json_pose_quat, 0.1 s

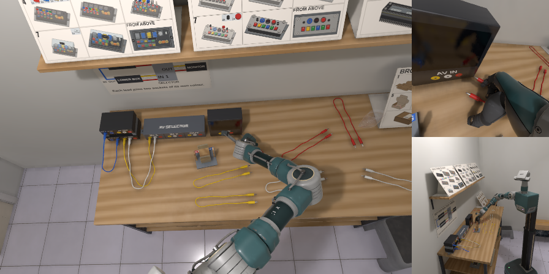R 423 -555 23, 21 18 -96, 19 -97 -14, 54, tips 15 0 125, 15 94 126, 6 43 74, -10 40 66, -21 39 59. Base. Camera 58 -184 1276, 37 -20 -91, -65 -76 -10
{"arm": {"position": [0.423, -0.555, 0.023], "rotation": [0.083, -0.986, -0.087, -0.113], "gripper": 0.054, "thumb": [0.015, 0.000, 0.125], "index": [0.015, 0.094, 0.126], "middle": [0.006, 0.043, 0.074], "ring": [-0.010, 0.040, 0.066], "little": [-0.021, 0.039, 0.059]}, "base": [0.000, 0.000, 0.000]}

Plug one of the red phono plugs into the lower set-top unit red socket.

{"arm": {"position": [0.424, -0.558, 0.022], "rotation": [0.075, -0.987, -0.088, -0.113], "gripper": 0.042, "thumb": [0.015, 0.009, 0.118], "index": [0.015, 0.085, 0.117]}}
